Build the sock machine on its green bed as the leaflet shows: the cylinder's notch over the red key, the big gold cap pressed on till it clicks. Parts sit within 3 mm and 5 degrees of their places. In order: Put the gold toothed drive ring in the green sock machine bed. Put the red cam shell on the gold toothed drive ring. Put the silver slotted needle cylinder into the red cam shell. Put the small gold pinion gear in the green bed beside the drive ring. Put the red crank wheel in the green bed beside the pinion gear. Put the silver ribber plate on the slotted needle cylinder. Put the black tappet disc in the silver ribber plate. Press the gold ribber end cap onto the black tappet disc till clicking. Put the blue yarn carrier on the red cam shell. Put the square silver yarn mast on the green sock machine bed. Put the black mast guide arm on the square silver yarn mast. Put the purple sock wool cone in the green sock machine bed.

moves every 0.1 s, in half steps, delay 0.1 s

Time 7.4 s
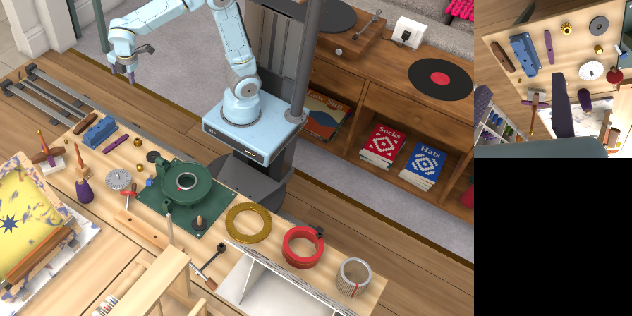C550 R420789566500600500582500442072e493711589

hold
B500504500
B500516500
B499531500
B498544500
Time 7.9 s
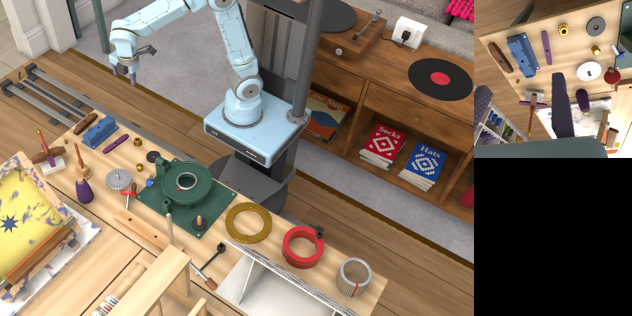C550 R425789563500600500582500442072e498711585

B499552500
B499555500
B498552500
B499543500
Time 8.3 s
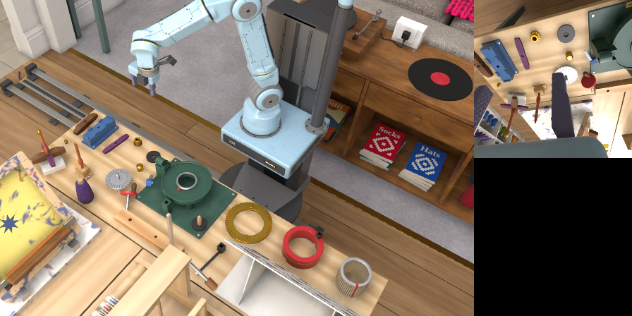C550 R442789551500600500582500442072e513711575

B500531500
B500516500
hold
hold
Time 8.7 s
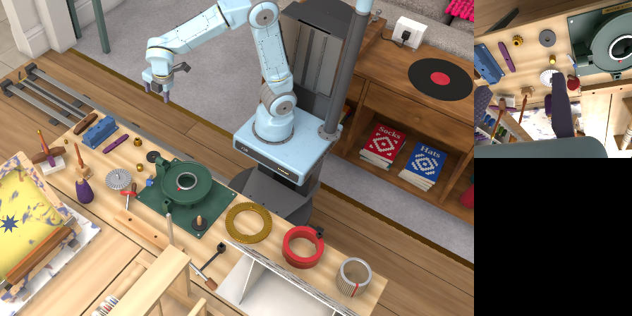C550 R452789544499600500582500442072e525711567

hold
hold
hold
R518496485500506500496
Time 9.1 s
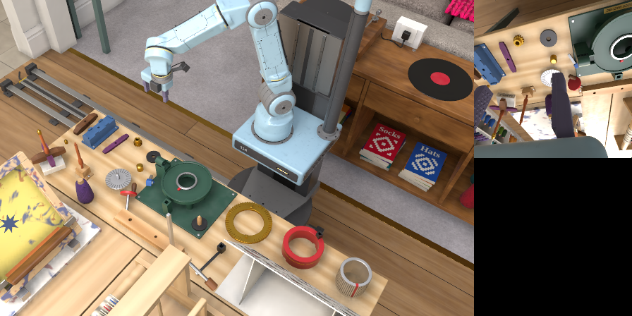C550 R451789545500600500582500442072e524711567

R541492465500514500490
R566498442500522500500
R582512428500528500496
R590522421500528500500
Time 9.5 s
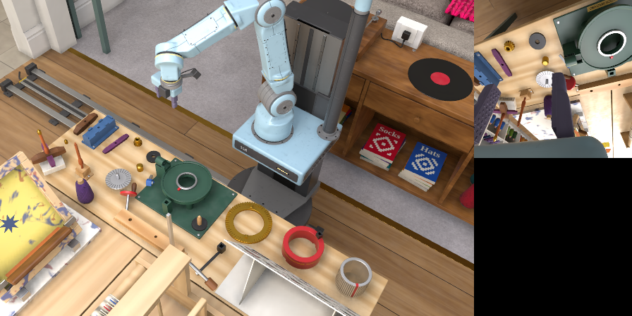C550 R461789536500600500574500433060e530710567

R592528421500528500496
R588536423500528498500
R588542423500528498496
R586546425500526500500
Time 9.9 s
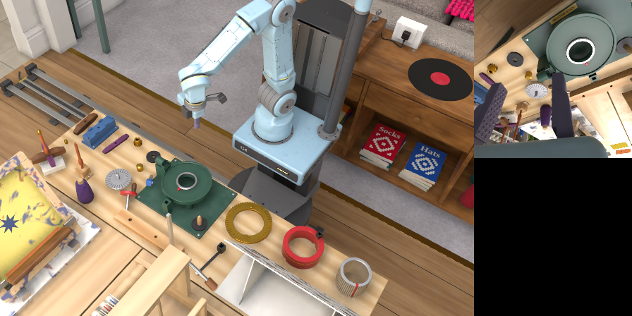C550 R481796519500600500558500419052e537709567

R584550426500526500497
R584554428500526500500
R582558428500526500497
R580562430498524500500
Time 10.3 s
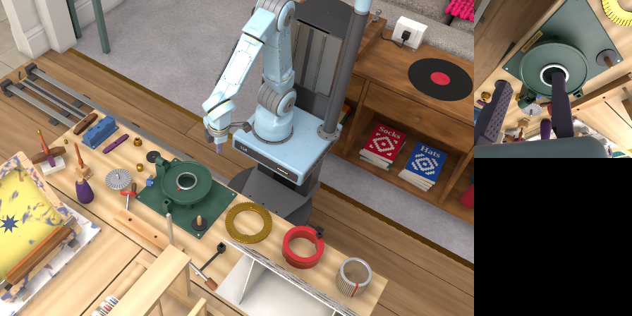C550 R500807503499600501541501409045e536709561

R576566432498524500500
R574574436500524500500
R570580438500522500500
R562586444500520500500
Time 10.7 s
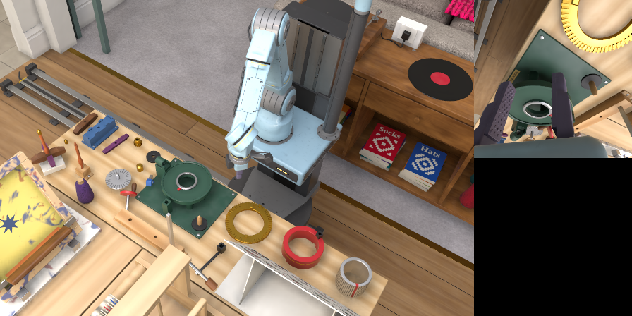C550 R517822489499600500525501403044e533713547

R553590452500520500500
R539576465498516500500
R523554479498510500500
R508528490
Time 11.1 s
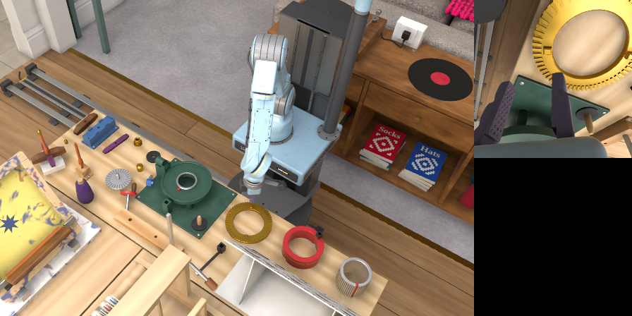C550 R527839480500600500512500401044e532721528

R500510496
hold
hold
R500500500
hold
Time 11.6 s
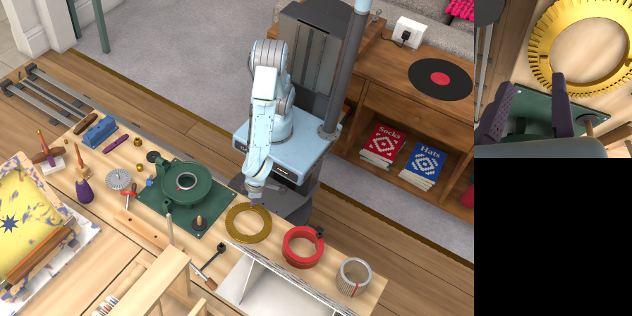C550 R528842479500600500511500401044e532723524

R496510500
R490526500
R484542502
R484548504500500498500
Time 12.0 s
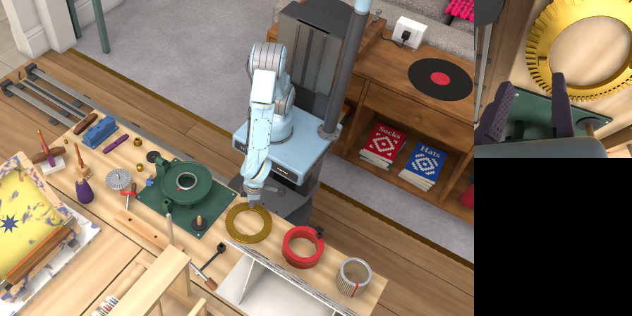C550 R526845479500600500511500401044e531724523

R486542504
R492532506
R498518506
R500506504
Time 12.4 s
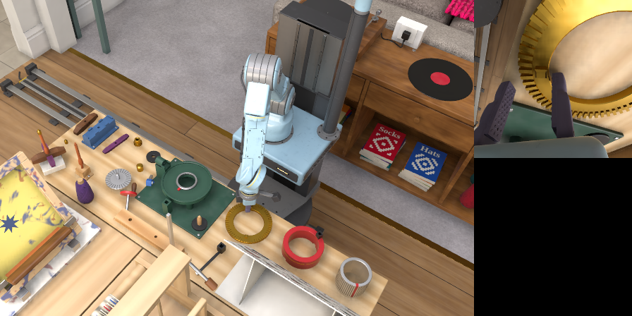C550 R524854480501600500511500401044e528729516

hold
hold
R500500500500500500460
R500500500500500500460
R500500500500500500460
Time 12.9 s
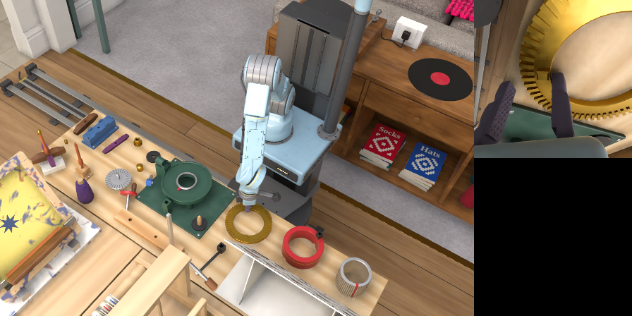C550 R524854481501600500511500401041e528730516

hold
hold
hold
hold
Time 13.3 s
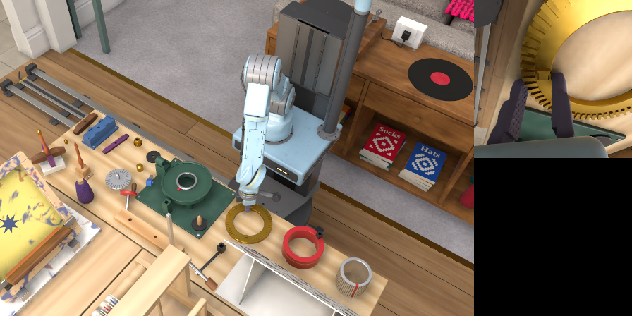C550 R524854481501600500511500401028e528730516

hold
R500482500
R498460500
R490434506498504500500
R476418515498510500500e498456572
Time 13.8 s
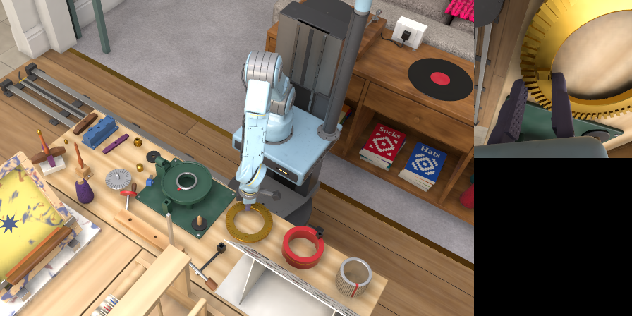C550 R524850481501600500511500401028e528727519

R453416531500516500500e492456582
R429426544500520500500
R410446555498522500500
R402464561498522500500
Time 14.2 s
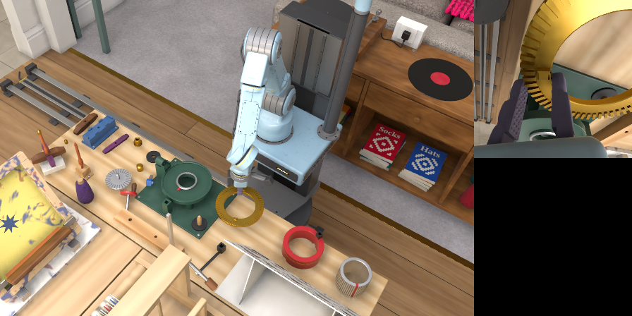C550 R512832488500600500499500400028e526717539

R400480563500522500500
R400492563500524502500
R400504563500524502500
R404514559500524500500
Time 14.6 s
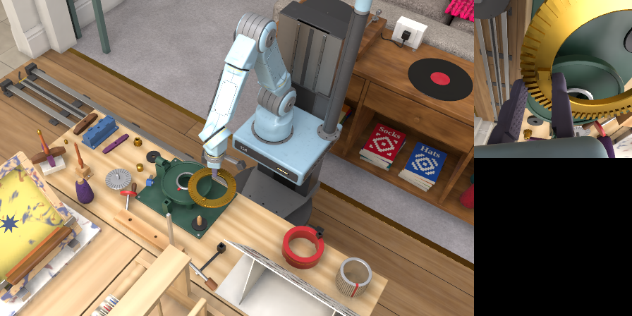C550 R493829500500600500483500401028e522716545

R427520546500520500500
R453522531498516502500
R480514513
hold
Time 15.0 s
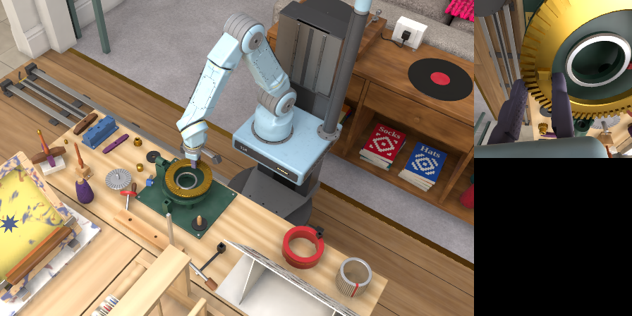C550 R476833510500600500468500405028e513719546

R502498500
hold
hold
R500506498498502502500
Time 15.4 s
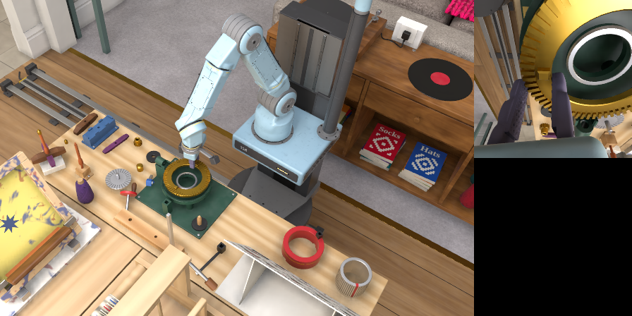C550 R476834511500600500468500405028e513719545

R498512498496502502500
R498516498
R500514500
R500512500
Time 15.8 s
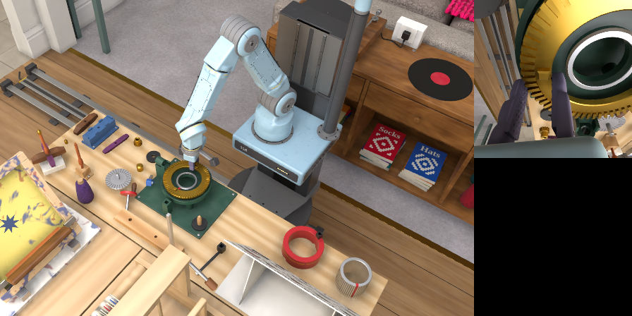C550 R475837511499600499467499406028e511720544

R500508500
R500504500
hold
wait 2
R498500498500500500512
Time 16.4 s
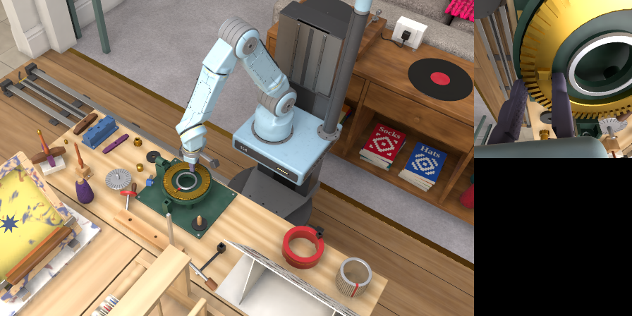C550 R475838511499600499467499406028e510721543

hold
hold
hold
hold
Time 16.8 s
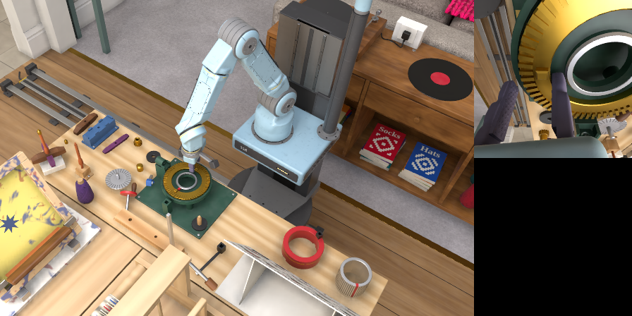C550 R475838510499600499467499406040e510721543

R500492496
R498482494
R498474494
R500474498
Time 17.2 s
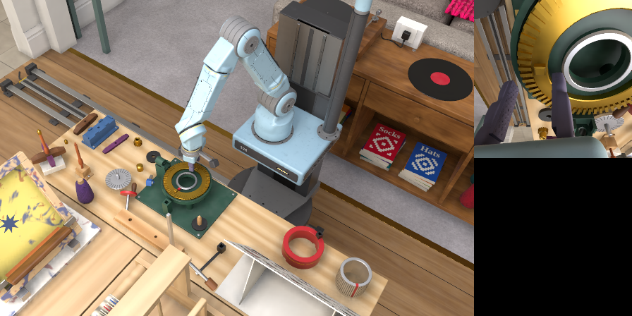C550 R475836509499600499467499406040e511720544

R500482498
hold
hold
hold
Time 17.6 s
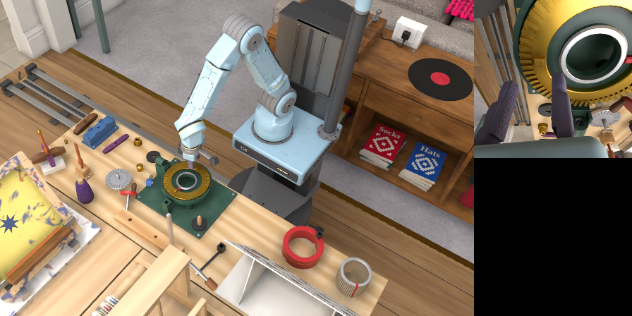C550 R475833509499600499467499406040e513719545

R516494486500512500500
R535486469500524500500
R560482450500536500500
R576482434500546500500
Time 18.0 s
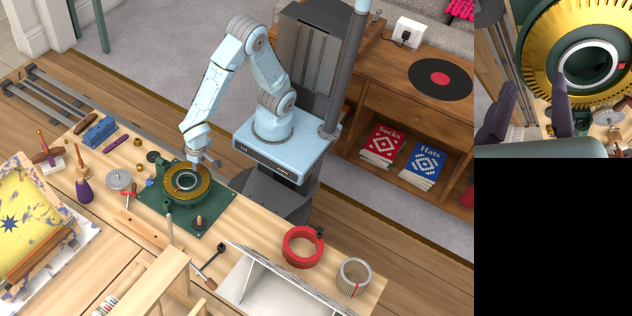C550 R480831505499600499456499410040e516718544

R588486425500552500500
R590492423500552500500e545500469
R588496423500550500500
R588498425500550500497
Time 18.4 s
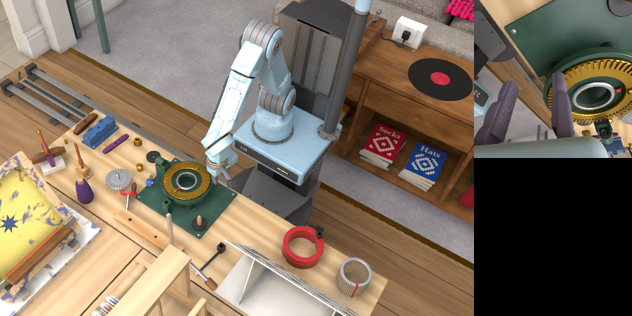C550 R499828489499600499426499433040e527717537

R590500425498550500500
R590502425498550500500
R588506425498550500500
R588508423500550500500
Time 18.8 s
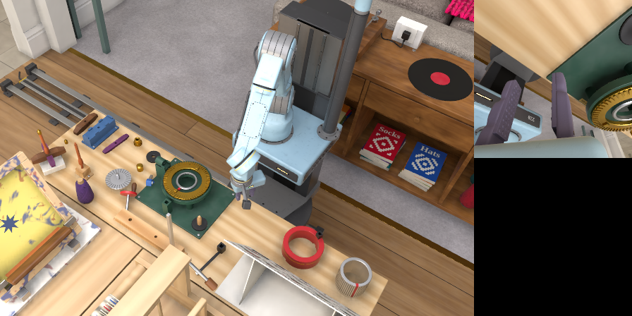C550 R521829471499600499405498470037e540721526

R588510423500550500500
R588514423498550500500
R586520427498550500500
R582524430498548500500e578542450
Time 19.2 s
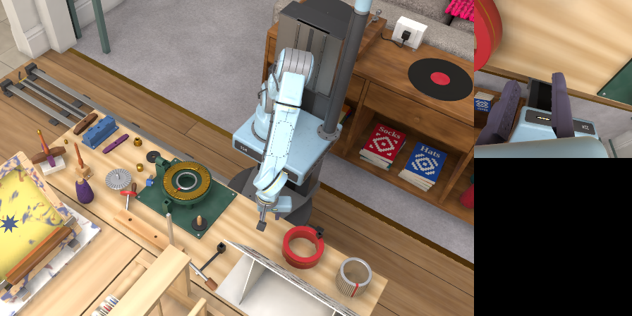C550 R538831456499600500400499502037e550726518

R564524446498540500500e577542460
R543520463498528500500e559532474
R519510483498514500500e528518487
Re510506496
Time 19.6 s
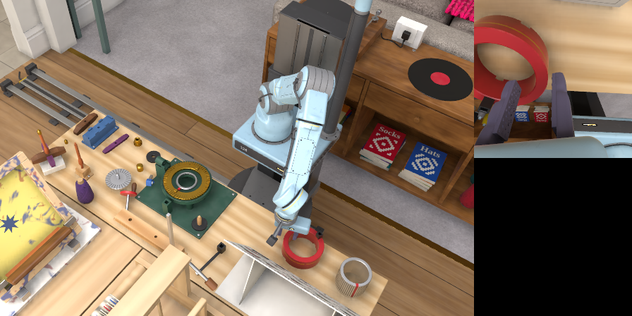C550 R550836446499600500404499529037e565734509

hold
hold
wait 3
R498500500
hold
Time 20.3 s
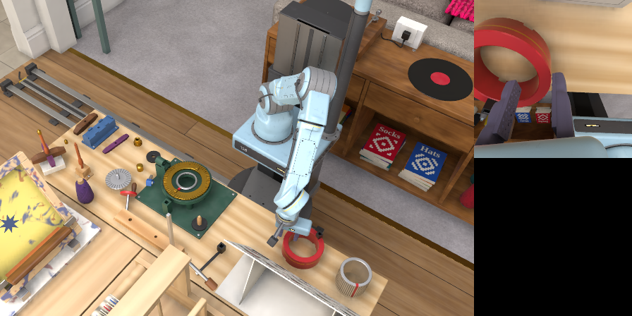C550 R550836446499600499404499529037e566735509

hold
hold
R504518508500502498500e508506494
R508536512e518514489
R508544510502500498500e524522485
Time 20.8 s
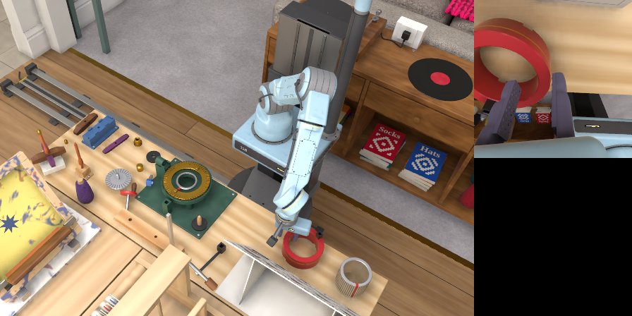C550 R550837447499600499404500529037e566735508

R506540506e525524483
R504538504e525524483
R502536500e523524483
R502530498e520522485
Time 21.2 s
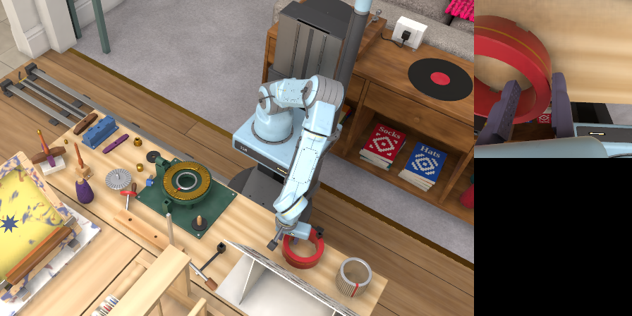C550 R552846448500600500404500530037e572740505

R504522498e516516490
R504512500
hold
R500500500
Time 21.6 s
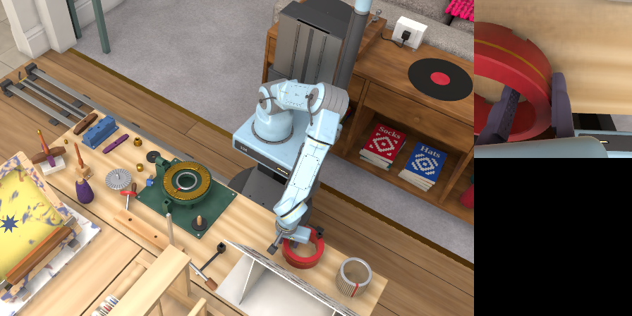C550 R552851448500600500404500530037e575744502

R500500500500500500463
hold
hold
hold
hold
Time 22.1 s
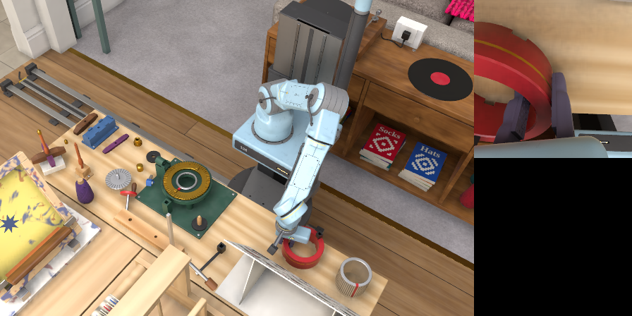C550 R553851448500600500404500530017e575744502

hold
hold
hold
R498480500
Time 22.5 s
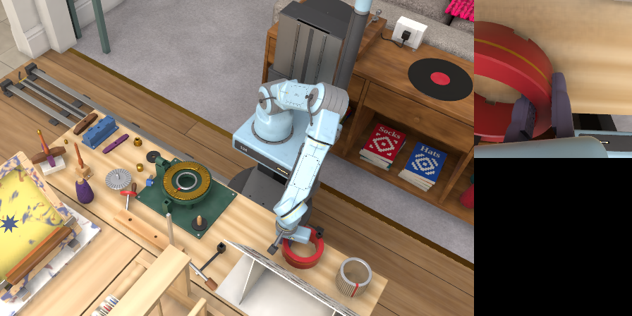C550 R553851448501600500404500530017e575744502

R492458504
R472440515498494498500
R441432528498490496500
R413438541498488496500
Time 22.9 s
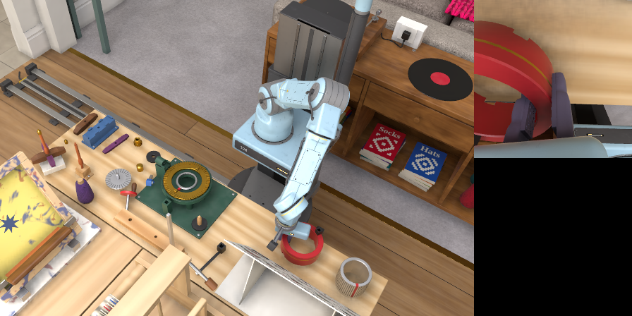C550 R550845449499600501404498527017e574740506

R401446549498486496500
R394456553500486496500
R390462555500486498500
R390468557498486498500
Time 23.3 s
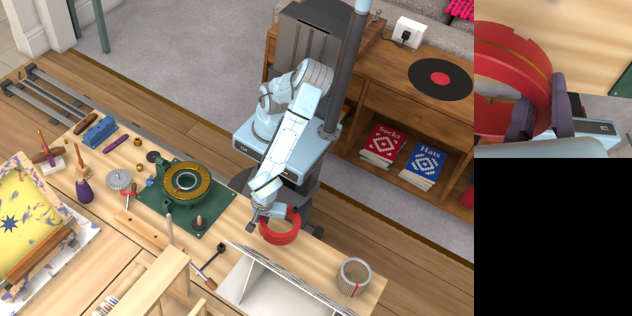C550 R529834459499600500401499517017e561730513

R390472557498486496500
R390474555500486496500
R390478555500486496500
R388482557500486496500
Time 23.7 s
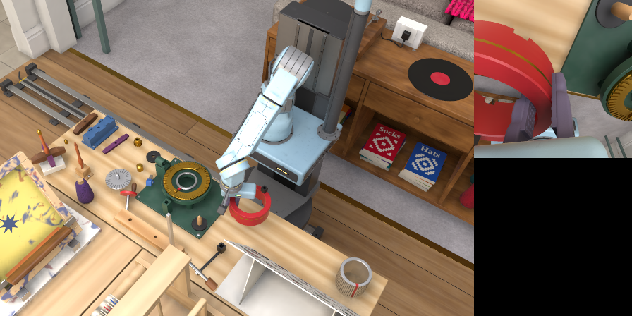C550 R505829471499600500400499505017e547725518

R386484557500486498500
R388488555500486498500
R390490557500484498500
R390498557500484496500
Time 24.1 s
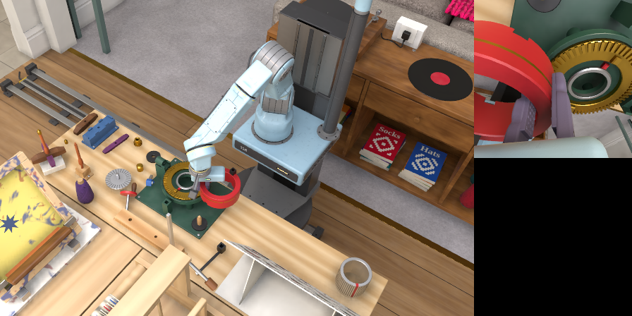C550 R481826483499600500400499494017e532725521

R394502555500486496500
R417508544500488498500
R445510528500490498500
R474506513
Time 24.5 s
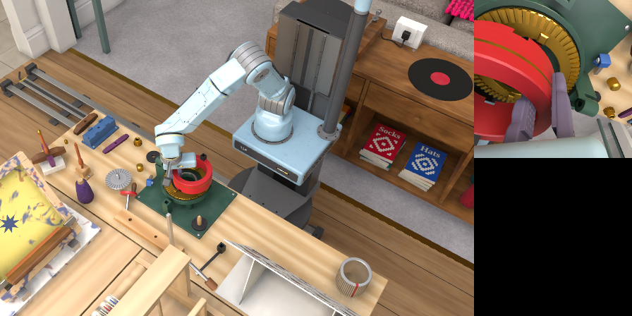C550 R459827494499600499402499482017e518728523

hold
hold
R502494500500500496500
R502494500500500494500
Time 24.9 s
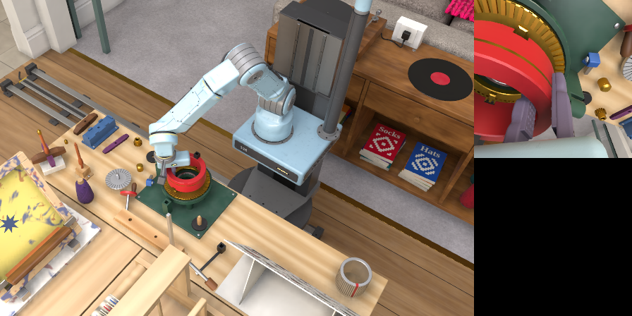C550 R455829495498600499402498480017e515729523

hold
R502496500
hold
hold
hold
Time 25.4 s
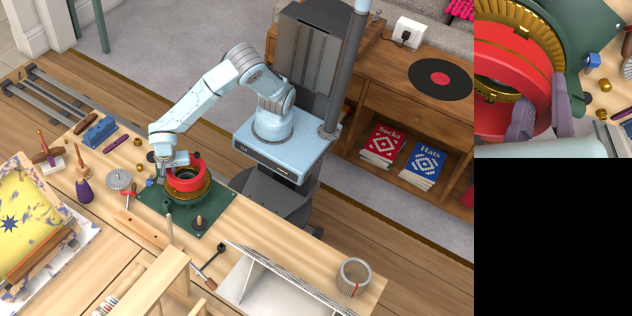C550 R455829495500600499402499480017e515729523

R504496500
hold
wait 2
R500502500502500494500
R498510500504498494500
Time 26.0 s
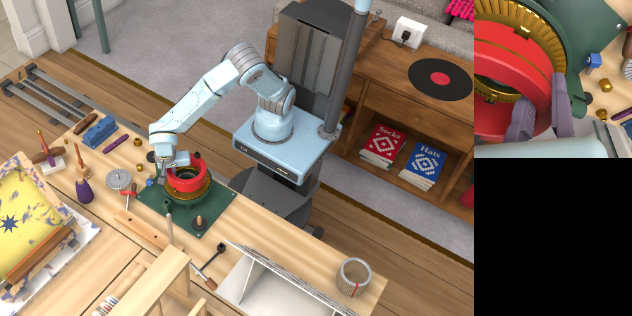C550 R455829495500600499402499480017e515729523

R498512500
R500510500
R502508502
R502506502
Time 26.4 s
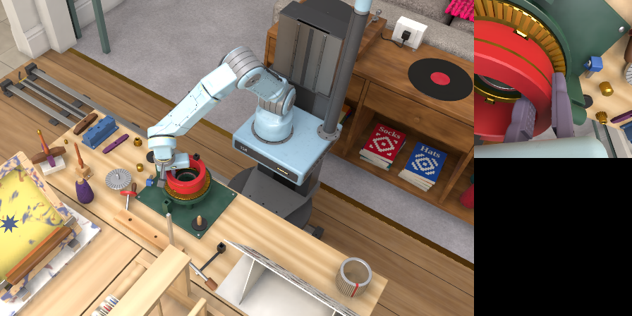C550 R455832495501600500402501479017e513731521

R502502502
hold
hold
R502500500500500500513
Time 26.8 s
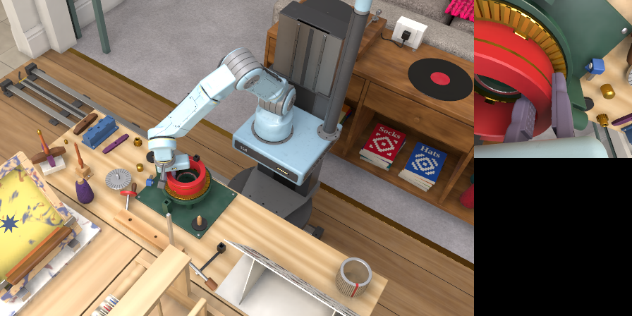C550 R455833495501600500402501479017e513731521

hold
hold
hold
R500498500
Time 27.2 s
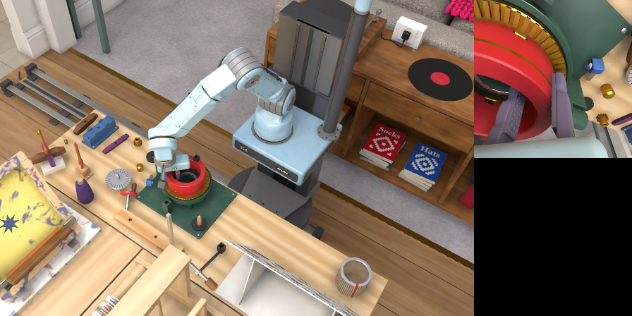C550 R455833495500600500402500479030e513731521

R496482500
R494464498
R494450498
R496446498
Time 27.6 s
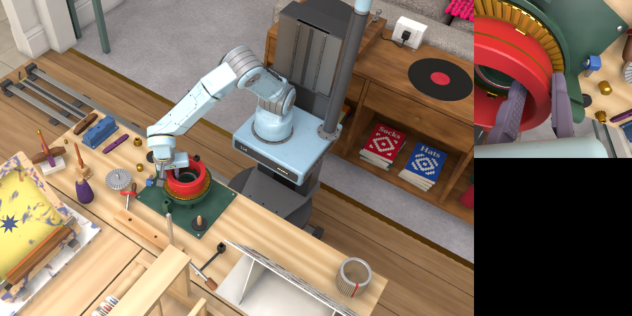C550 R454829495501600500402501479030e514730522

R498464500
hold
hold
R500500500
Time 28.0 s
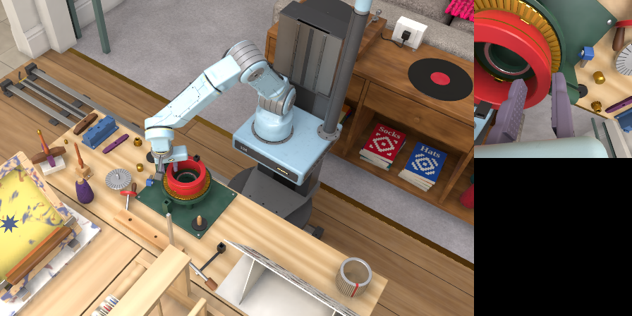C550 R454822495501600500402501479030e516728524

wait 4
R498498500
hold
R500500500
hold
